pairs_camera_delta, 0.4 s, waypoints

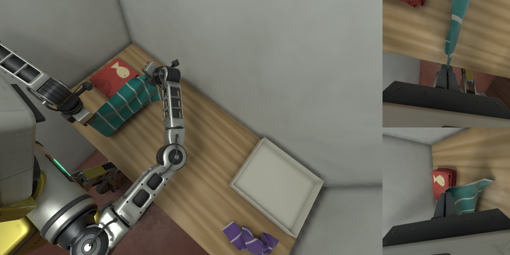R -196 -239 782, -58 -25 77, 60 50 62, 2. L -400 -28 684, -7 34 94, 77 62 -16, 2. Base. Camera 1653, 8 -34 -94

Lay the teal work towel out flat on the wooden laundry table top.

R: position x=+103 y=+111 z=+43 rotation rx=-5.8 ry=+7.6 rz=-12.2 grip=-2 | L: position x=+105 y=+113 z=+43 rotation rx=-0.3 ry=+0.1 rz=-0.1 grip=+1 | base forward=+0 left=+0 turn_left=+0.0
